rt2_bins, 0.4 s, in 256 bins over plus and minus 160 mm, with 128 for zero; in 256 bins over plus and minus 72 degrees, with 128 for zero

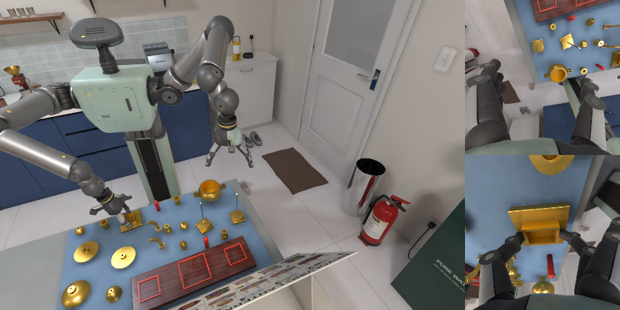R 427 19 45, -9 25 -96, -95 -33 0, 54, tips 0 -38 145, 23 103 129, 0 34 147, -23 103 129. L 455 472 351, 0 0 -100, 0 -100 0, 126, tips 0 76 145, 23 -74 147, 0 -74 147, -23 -74 147. Base. Camera 1109 455 906, -78 3 -63, 7 100 -3

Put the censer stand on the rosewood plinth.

0 128 128 128 128 127 127 183 128 148 122 128 120 134 128 101 117 128 120 134 128 128 128 128 128 128 0 128 128 128 128 128 128 128 128 128 128 128 128 128 128 128
